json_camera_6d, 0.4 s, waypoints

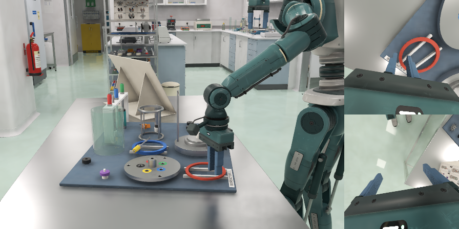R 412 -427 1721, 0 96 27, -73 19 -66, 110. L 121 152 1010, 1 96 27, -42 -24 88, 24. Base. Camera 474, 0 -96 -27
{"right": {"position": [0.412, -0.427, 1.721], "rotation": [0.682, 0.197, -0.704, -0.731, 0.188, -0.655], "gripper": 0.110}, "left": {"position": [0.121, 0.152, 1.010], "rotation": [-0.910, 0.120, -0.397, -0.415, -0.243, 0.877], "gripper": 0.024}, "base": [0.000, 0.000, 0.000]}

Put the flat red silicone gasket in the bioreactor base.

{"right": {"position": [0.412, -0.426, 1.722], "rotation": [0.682, 0.197, -0.704, -0.731, 0.189, -0.655], "gripper": 0.110}, "left": {"position": [0.122, 0.173, 1.015], "rotation": [-0.906, 0.121, -0.405, -0.422, -0.250, 0.871], "gripper": 0.024}, "base": [0.000, 0.000, 0.000]}
